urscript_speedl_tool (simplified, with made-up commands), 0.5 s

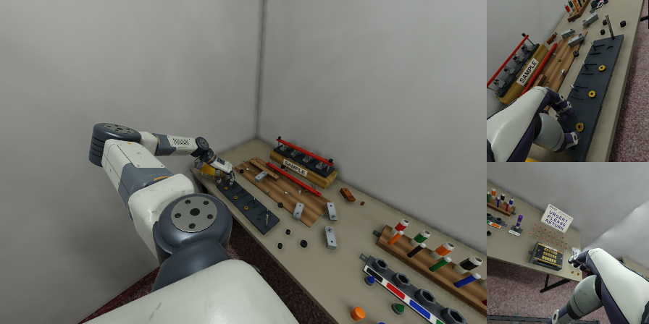R 464 178 -429, 0 100 0, 92 0 40, 96, tips 15 -12 123, 21 106 124, 4 106 125, -13 107 122, -28 104 102. L -88 556 590, 2 100 -2, -100 2 0, 27, tips 15 -25 125, 23 -70 126, 6 -64 124, -10 -40 66, -21 -39 60. Base. Head 67 36. Camera 610, 0 59 81, 100 0 0

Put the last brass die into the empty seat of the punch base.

right: speedl(in_tool([0.000, 0.000, 0.000, 0.00, 0.00, 0.00]), a=5)
right: rq_move(0)
right: set_thumb([0.000, 0.000, 0.000])
right: set_index([0.000, 0.000, 0.000])
right: set_middle([0.000, 0.000, 0.000])
right: set_ring([0.000, 0.000, 0.000])
right: set_little([0.000, 0.000, 0.000])
left: speedl(in_tool([0.000, 0.000, 0.000, 0.00, 0.00, 0.00]), a=5)
left: rq_move(65)
left: set_thumb([0.001, 0.059, -0.005])
left: set_index([-0.014, -0.056, -0.007])
left: set_middle([0.002, 0.033, -0.085])
left: set_ring([0.000, 0.000, 0.000])
left: set_little([0.000, 0.000, 0.000])
set_base([0.000, 0.000, 0.000])
set_head([0.00, 0.00])
